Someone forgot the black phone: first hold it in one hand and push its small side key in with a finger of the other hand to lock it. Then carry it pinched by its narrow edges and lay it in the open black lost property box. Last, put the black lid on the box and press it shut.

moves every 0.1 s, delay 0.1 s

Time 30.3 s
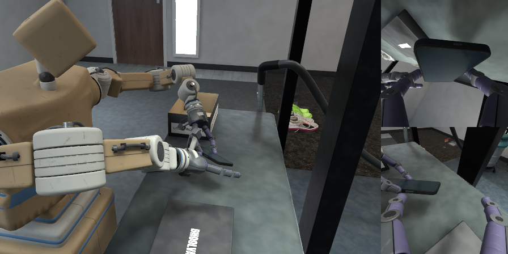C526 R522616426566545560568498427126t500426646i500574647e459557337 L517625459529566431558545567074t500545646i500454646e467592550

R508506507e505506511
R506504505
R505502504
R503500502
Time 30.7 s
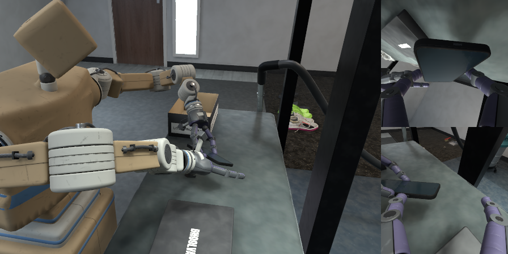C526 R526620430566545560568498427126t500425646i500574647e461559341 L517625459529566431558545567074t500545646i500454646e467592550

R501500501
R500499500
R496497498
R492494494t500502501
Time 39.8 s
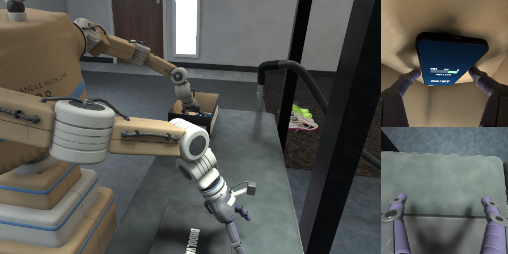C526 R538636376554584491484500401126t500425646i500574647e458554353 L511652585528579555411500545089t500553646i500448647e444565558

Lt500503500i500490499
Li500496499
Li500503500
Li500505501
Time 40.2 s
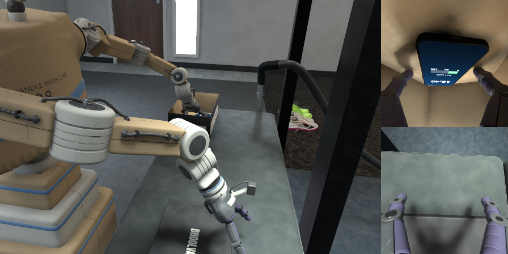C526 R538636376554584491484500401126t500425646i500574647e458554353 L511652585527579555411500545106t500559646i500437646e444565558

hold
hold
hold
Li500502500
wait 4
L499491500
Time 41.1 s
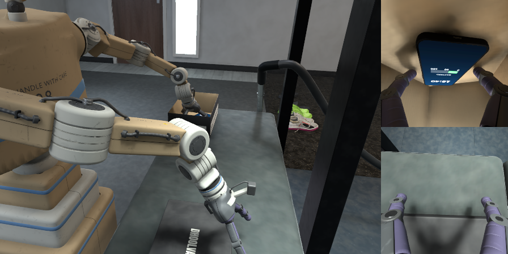C526 R538636376554584491484500401126t500425646i500574647e458554353 L511652585527579555411500545100t500559646i500442647e444565558

L499482500
L499469499
L499459500
L499453500
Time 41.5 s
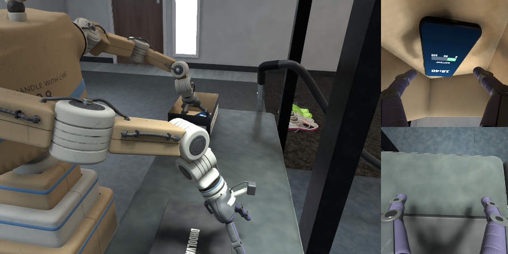C526 R538636376554584491484500401126t500425646i500574647e458554353 L511643585528579555411500545100t500559646i500442647e443562560

L499451499i500499500
L499452499
L499455500
L499467500
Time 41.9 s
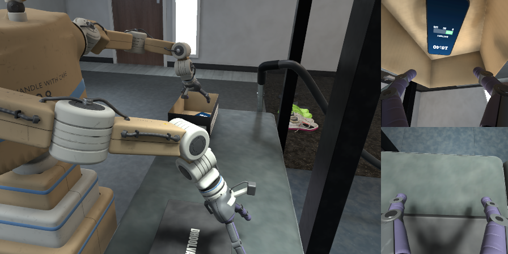C526 R538636376554584491484500401126t500425646i500574647e458554353 L511623585528579555411500545101t500559646i500442647e442554563

L499476500
L499487499
hold
hold
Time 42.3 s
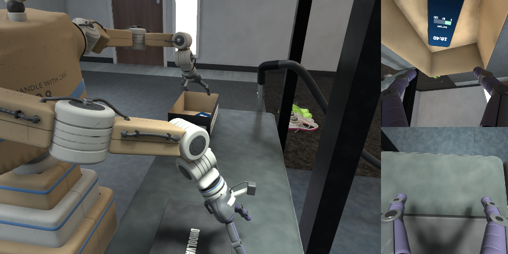C526 R538636376554584491484500401126t500425646i500574647e458554353 L511615585528579555411500545101t500559646i500442647e442552563

hold
R499507498500500501500
R499517498
R498526499499500500500
R497528499
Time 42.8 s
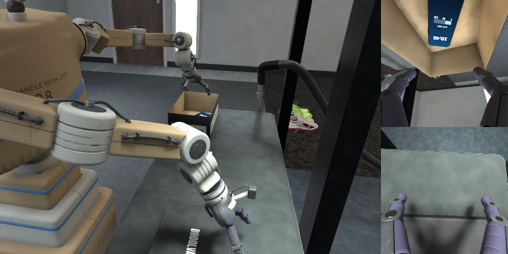C526 R538640376553584491483500401126t500425646i500574647e457557356 L511615585527579555411500545101t500559646i500442647e442552563

R494524500
R490516501
R485507501
R480501502
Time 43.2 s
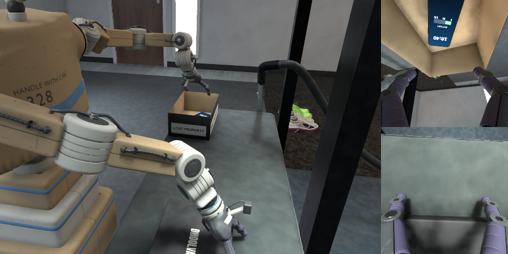C526 R536650376553584491484499401126t500425646i500574647e456563359 L511615585527579555411500545101t500559646i500442647e442552563

R474498504
R468498505t500501500
R463498505
R461498506
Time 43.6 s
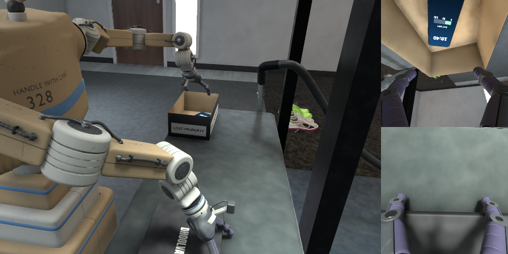C526 R526650378554584491484499401126t500425646i500574647e455562349 L511615585527579555411500545101t500559646i500442647e442552563

R461499506
R460499506
R460499506
R462499507t500499500
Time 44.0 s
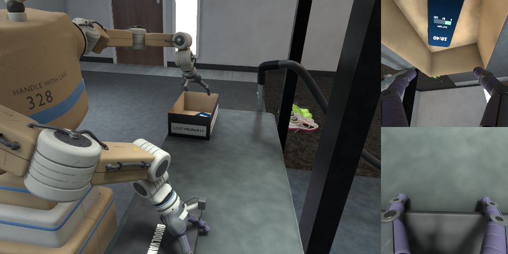C526 R509650380554584491484500401126t500426646i500574647e453563342 L511615585527579555411500545101t500559646i500442647e442552563

R466499506
R473499505
R479499503
R485499502
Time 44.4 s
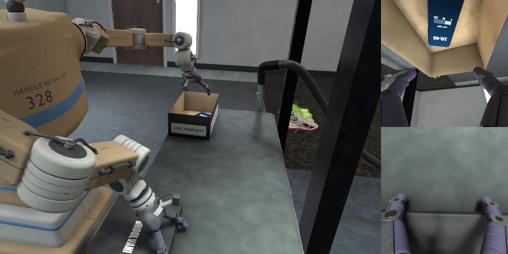C526 R495650383554584491484500401126t500425646i500574647e452566340 L511615585527579555411500545101t500559646i500442647e442552563

R493497501
R499493500
R503480499
R504468499e507480500
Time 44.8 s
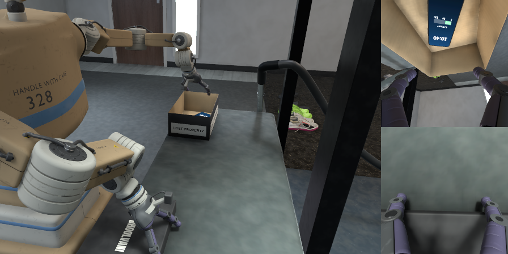C526 R492649383554584491484499401126t500425646i500574647e451566340 L511615585527579555411500545101t500559646i500442647e442552563

R502466499500500500500e510472503
R500472499e509473506
R499483499e506483504
hold
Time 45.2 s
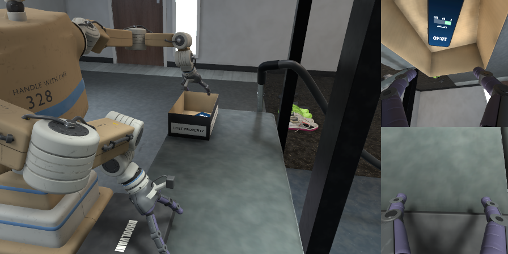C526 R493637383554584491484500401126t500425646i500574647e455556341 L511615585527579555411500545101t500559646i500442647e442552563

hold
hold
hold
hold
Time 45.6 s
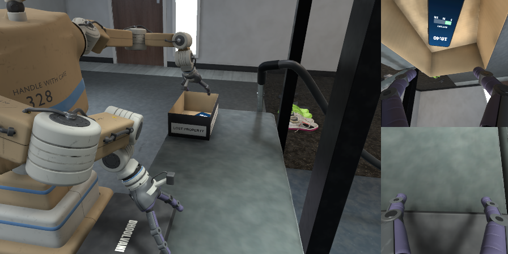C526 R493635383553584491484500401126t500425646i500574647e455555341 L511615585527579555411500545101t500559646i500442647e442552563

R499499500
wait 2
R499499500
hold
R498498500t500506500i500494500 L499498499500501500500t500494500i500505500
R495497499502500500500t500513500i500488500 L498497494498502500500t500488500i500512500
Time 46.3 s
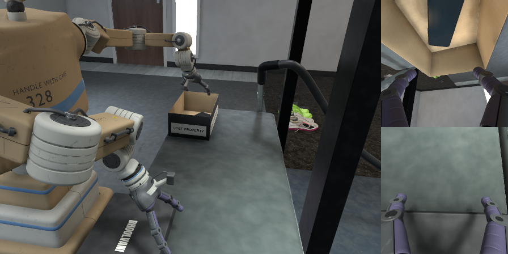C526 R493636384553584491484500401126t500425646i500574647e455555342 L511615585527579555411500545101t500559646i500442647e442552563

R492496499505501500500i500489500e498495491 L497496488495504500500t500489500
R486496498509502500500t500509499i500490499e496491484 L495494479491507500500t500493500i500512500
R480495499512502500500t500506499i500489499e492495476 L494493471488510499500t500496500i500512500
R477494498513502500500t500506500i500489500e488501469 L493492467486512499500t500496500i500512500
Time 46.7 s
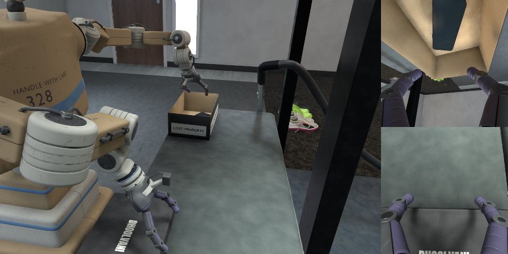C526 R490635383553585496482506402106t500438646i500561647e454553338 L510615580530583547414503550077t500547646i500453647e440550565

R476493498514502500500t500506500i500488500 L492493466485513500500t500494500i500505500
R475493498515502500500t500507500i500487500 L493493465484513500500t500493500i500504500
R475494498515502500500t500507500i500488500e471513461 L493493466484513500500t500500499
R475494498515502500500t500508500i500489500 L494493465484513500500t500494499i500513498
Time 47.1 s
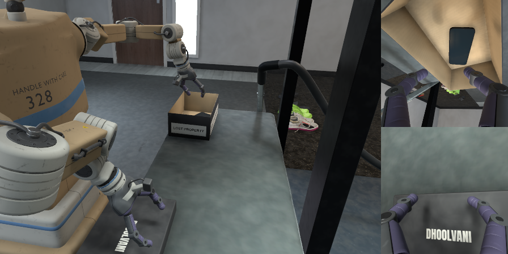C526 R480632383553584511479526406084t500446646i500546647e448554324 L508613566537590523424515563061t500541646i500463647e433544568

R476494498515502500500t500508500i500495500 L494493466484513500500t500496500i500501500
R476493499515502500500t500508500i500495500 L494493466484513499500t500491500i500510498
R475493499515502500500t500508500 L493493465484513499500t500498501i500495501
R475493499515502500500t500504500i500498500 L493494465484513500500
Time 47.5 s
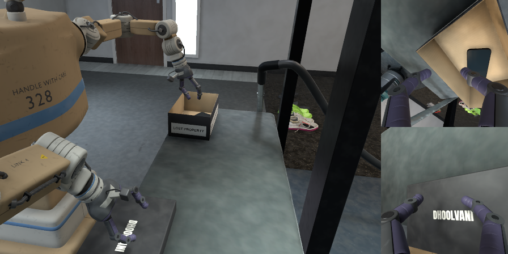C526 R470630383554580527476545414065t500456646i500537647e432560307 L506610551540592496437531571049t500535646i500469646e427539570

R476494498515502500500t500506499i500487498 L494494466484513500500t500502500
R476494498515502499500t500504500i500499500 L494494466484513500500t500501500i500497500
R476493498515502499500t500509499i500490498 L494494466484513499500
R476493499516502499500t500501501i500506501 L494494466484513499500
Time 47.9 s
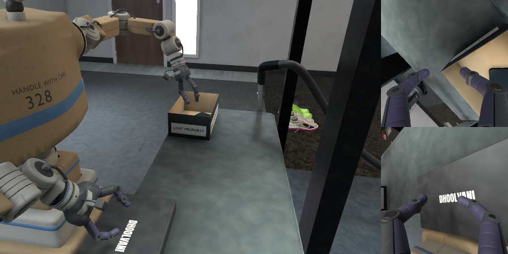C526 R459628383554573541472562426050t500463646i500529646e409566296 L503608535537587468450547573053t500535646i500466647e425537570

R476494499516502499500 L494494466485512500500
R476495498516502499500 L495494465485513500500
R476495498515502499500t500499500 L495495466485513499500
R476495499515503500500 L494495465484513499500
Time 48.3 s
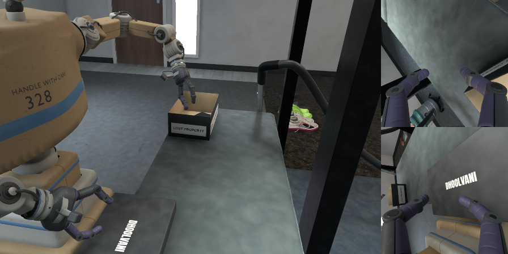C526 R449625382556562555471577443053t500465647i500534647e392564292 L501606520529577443464564568054t500535646i500465647e427539570

R476494499515503500500 L494495466484512500500
R476496499514503499500 L495495466485512500500
R478500500514503498500 L495495466485512500500
R481508503513504497500 L495495465485513499500e518518490
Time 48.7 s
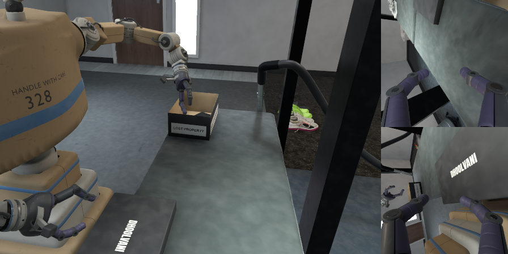C526 R439623382559550564469587461054t500464646i500535647e383561291 L499604505517562423476578557054t500535646i500465647e432546568

R485517506512506496500 L495495464485513499500
R488525509510508494500 L495495465485513499500
R490531510509509493500e500548524 L494496465485512500500
R491534511508510492500 L494495465485512500500
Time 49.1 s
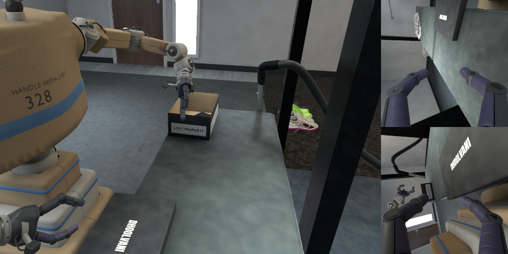C526 R433630384567534566472594480054t500464646i500535647e380571295 L497602489501543410487590542054t500535646i500465647e441554564

R492534511508510492500 L495495465485512500500
R492533511508510493500 L495495465486512500500
R493530510507509494500 L495496467487512500500
R495522508504507495500 L496496475490509499500
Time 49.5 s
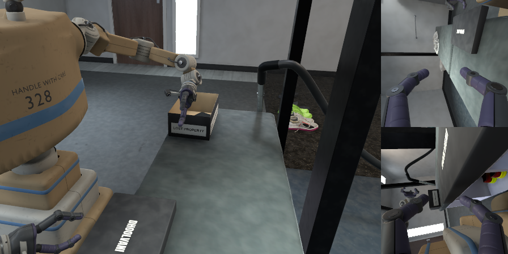C526 R430644389578518560481598496054t500464646i500535647e377591310 L495600474484522404493597524054t500535646i500465647e451562555

R496515505503505497500 L497497483493506499500
R497508502 L498498492496503500500
hold
hold
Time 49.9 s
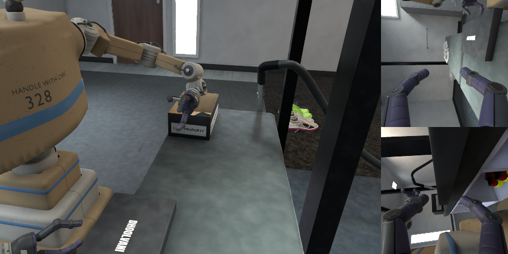C526 R428651391583511555486599502054t500464646i500535647e372599320 L493599467475511404495599513054t500535646i500465647e458565548

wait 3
R500499500 L499499499
hold
L499499500
R500499499
hold
R501499500
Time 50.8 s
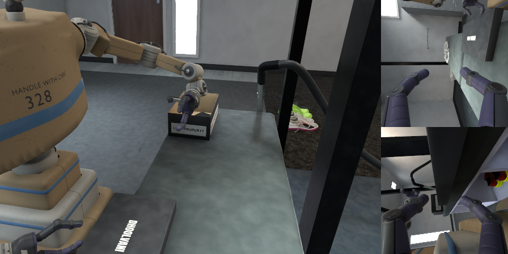C526 R429651391583511555485599502054t500464646i500535647e372599320 L494599467475511404495599513054t500535646i500465647e458565548

R505499501500500499500
R511500501
R516500501
R517500501
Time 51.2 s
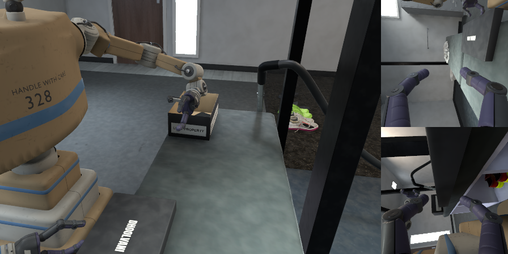C526 R431651391583510555486599502054t500464646i500535647e374600321 L494599467475511404495599513054t500535646i500465647e458565548

R514500501
R508500500
R503499500
hold
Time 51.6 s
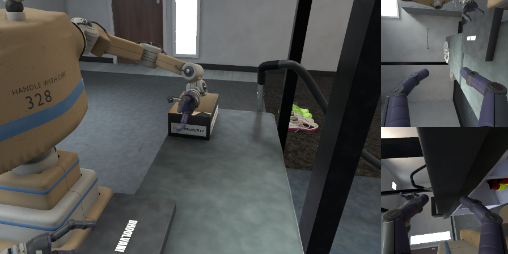C526 R437651391583510555486599502054t500464646i500535647e377600321 L494599467475511404495599513054t500535646i500465647e458565548

hold
Rt500505500i500495500
hold
Rt500506500i500495500
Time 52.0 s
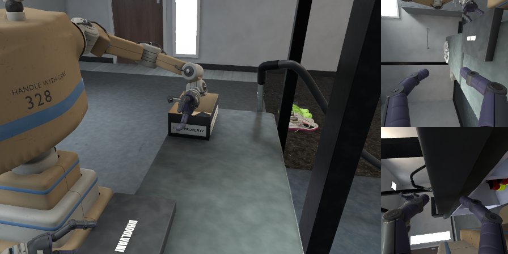C526 R437651392583511555486599502050t500467646i500533647e377600321 L494599467475511404495599513054t500535646i500465647e458565548

Rt500506500i500495500
Rt500506500i500495500
Rt500506500i500495500
Rt500506500i500495500
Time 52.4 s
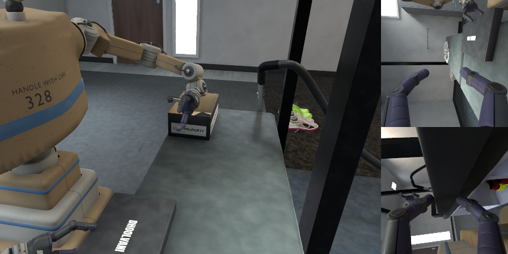C526 R437651392583511555486599502037t500474646i500527647e377600321 L494599467475511404495599513054t500535646i500465647e458565548

Rt500506500i500495500
Rt500504498i500493498
Rt500512495i500481493
Rt500520491i500469487
Rt500523490i500467485
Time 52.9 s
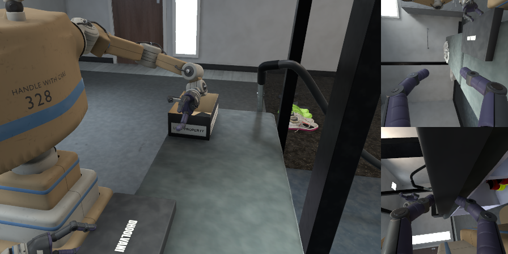C526 R437651392583511555486599502031t500477646i500525646e377600321 L494599467475511404495599513054t500535646i500465647e458565548

Rt500522491
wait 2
R500496500
R500492500
R499485499
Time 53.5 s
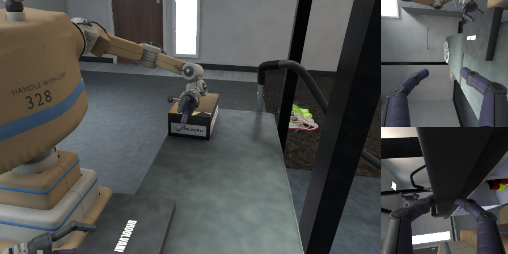C526 R437651392583511555486599502028t500479645i500524646e377600320 L494599467475511404495599513054t500535646i500465647e458565548

R499479499
R499478500
R499482500
R499490500
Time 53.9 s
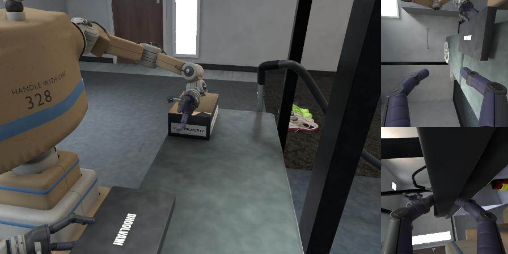C526 R437644392583511554486599502028t500479645i500524646e377597316 L494599467475511404495599513054t500535646i500465647e458565548

R500496500
hold
hold
R501494500500499499500 L495501498500499500500
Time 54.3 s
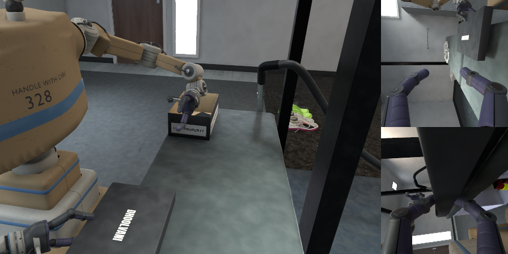C526 R437642392583511555486599502028t500479645i500524646e377596315 L494599467475511404495599513054t500535646i500465647e458565548

R504489501500497499500 L491505496500498500500
R512486502500493499500 L486510495500496500500
R519483503500489499500 L482514493500495500500
R525482504500485500500e532480478 L478517492500494500500
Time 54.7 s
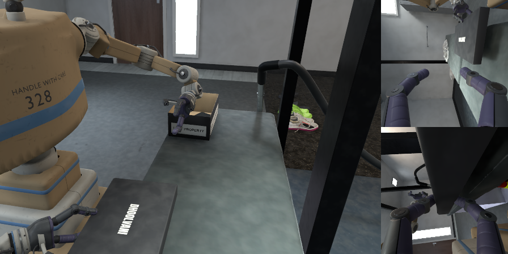C526 R441637392579510560487599501028t500479645i500524646e380594312 L490603465479511403494599513054t500535646i500465647e454568550

R527483505500483500500e535478480 L477517492500494500500
R529483506500482500500 L476517492500494500500
R529483506500481500500 L476518491500494500500
R529483505500482500500 L477518491500494500500
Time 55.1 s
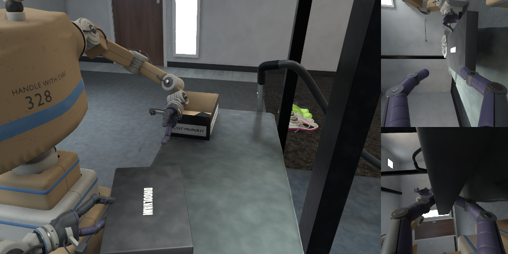C526 R452630396562510578487599498028t500479645i500524646e394585304 L480611461487511402493599512054t500535646i500465647e443574554

R530483505500482500500 L476518491500494500500
R529483506500483500500 L477517492500495500500
R526485505500484500500 L480515493500495500500
R520488504500488500500 L484512494500496500500
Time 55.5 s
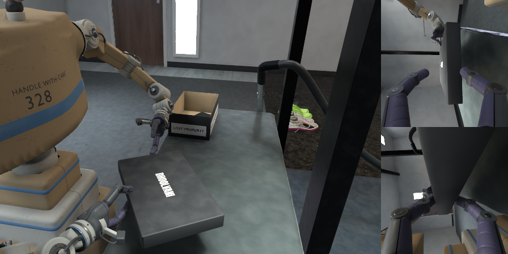C526 R464624398541510591487599495028t500479645i500524646e407578302 L471619457495511401492599512054t500535646i500465647e434578556

R513492503499492499500 L489507496500497500500
R506495502 L494503498
R502497500500499500500
hold
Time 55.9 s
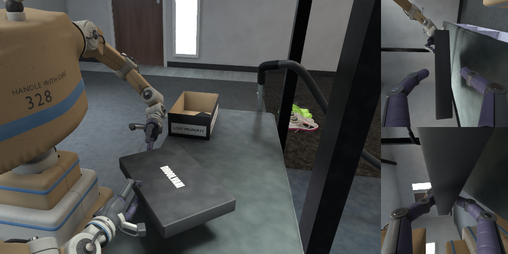C526 R469621400531510594489599493028t500479645i500524646e414575303 L468622456499511401491599511054t500535646i500465647e430580557

R499499500
hold
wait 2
R498499500
hold
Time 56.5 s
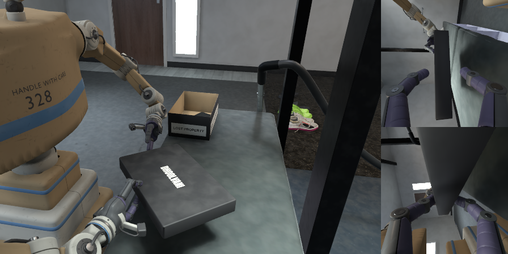C526 R469621400531510594488599493028t500479645i500524646e414575303 L468622456498511401491599511054t500535646i500465647e430580557

hold
hold
L500499494
L501499488
L503499484500501500500
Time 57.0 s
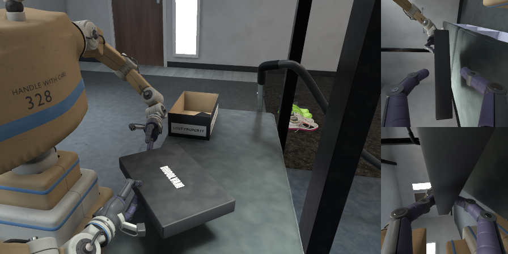C526 R469621400531510594488599493028t500479645i500524646e414576303 L468622455498511401491599511054t500535646i500465647e430581556

L505500484
L505500487
L503499491
hold
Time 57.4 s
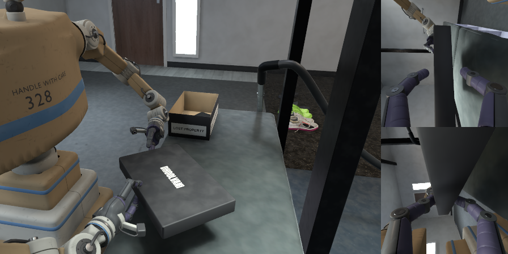C526 R469621400531510594488599493028t500479645i500524646e414576303 L470622449497511401491599511054t500535646i500465647e433584552

hold
hold
Lt500495500i500505500
hold
Lt500495500i500505500
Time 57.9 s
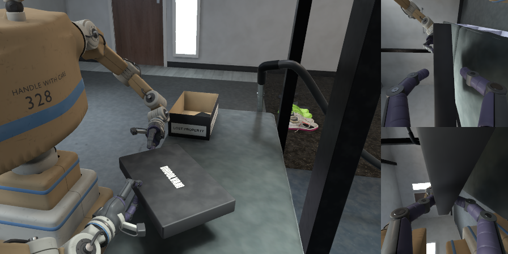C526 R469621400531510594488599493028t500479645i500524646e414576303 L470622448498511401491599511052t500534646i500466647e433585551

Lt500495500i500505500
Lt500495500i500505500
Lt500495500i500505500
Lt500495500i500505500
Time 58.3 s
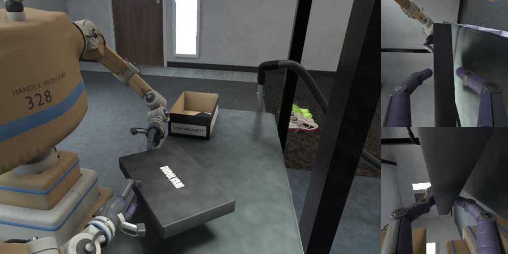C526 R469621400531510594488599493028t500479645i500524646e414576303 L470622448498511401491599511039t500528646i500472647e433585551

Lt500495500i500505500
Lt500499500i500501500
Lt500492497i500513496
Lt500483493i500526490
Lt500477490i500534484
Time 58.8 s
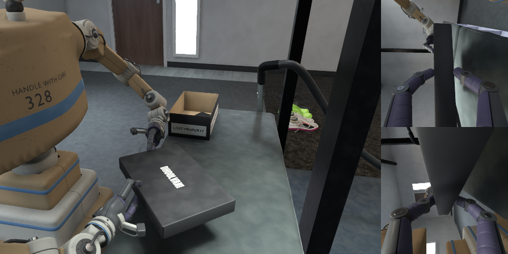C526 R469621400531510594488599493028t500479645i500524646e414576303 L470622448498511401491599512031t500523646i500476647e433585551

Li500533485
Lt500480492i500529486
Lt500482494i500523491
hold
Lt500482493
Lt500491497i500512496
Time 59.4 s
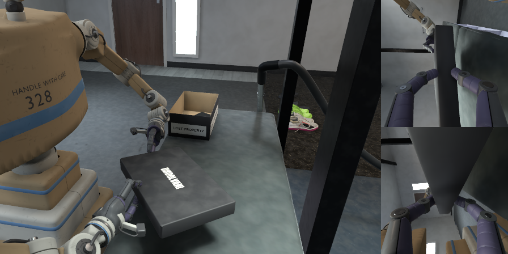C526 R469621399531511594488599493028t500479645i500523646e414575303 L470622448498512401491599512021t500519645i500482645e433585552

Lt500500499i500501500
Lt500503500i500498500
Lt500504500i500496500
Lt500511500i500489500
Lt500516501i500486501
Lt500512501
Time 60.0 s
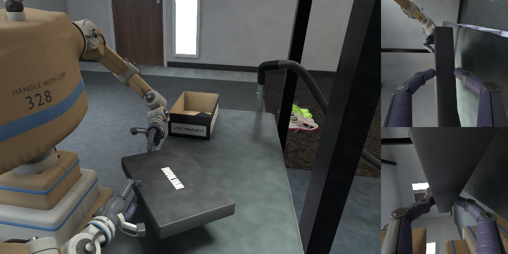C526 R469621400531510594488599493028t500479645i500523646e414575303 L470622448498511401491599512036t500528645i500475646e433585552

Lt500505501i500493501
hold
hold
Li500499500
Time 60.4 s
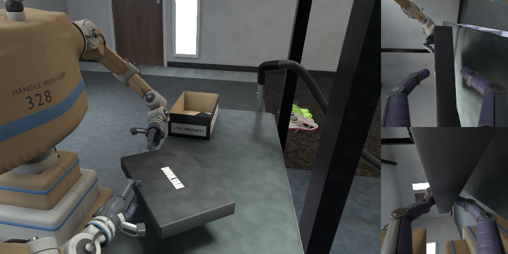C526 R469621400531510594488599493028t500479645i500523646e414576303 L470622448498511401491599511053t500536646i500466647e433585551

hold
hold
L499499499499499500500
L498500499499498500500
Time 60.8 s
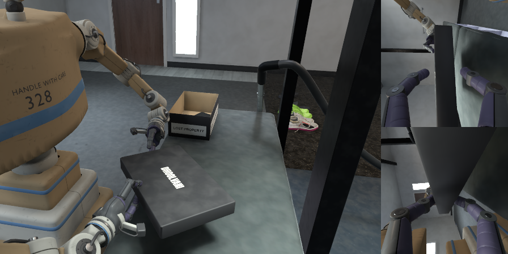C526 R469621400531510594488599493028t500479645i500523646e414576303 L470622448498511401491599511054t500536646i500465647e433585551

hold
hold
hold
L499500499
